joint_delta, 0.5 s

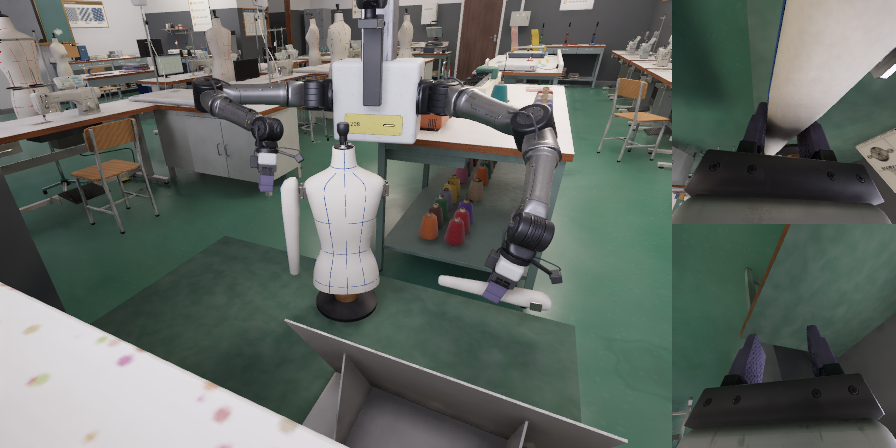R joints 100 60 -111 129 70 -73 -48, 444 -261 214, 28 -1 -96, 82 52 23, 53. L joints 87 44 -123 58 -52 58 78, 616 412 74, 2 -28 -96, 98 -17 7, 37. Torso joints 267. Base. Camera 1426 279 647, -85 -27 -46, -29 96 -3

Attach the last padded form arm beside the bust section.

R499500500500499500501500 L660612495879054376739463
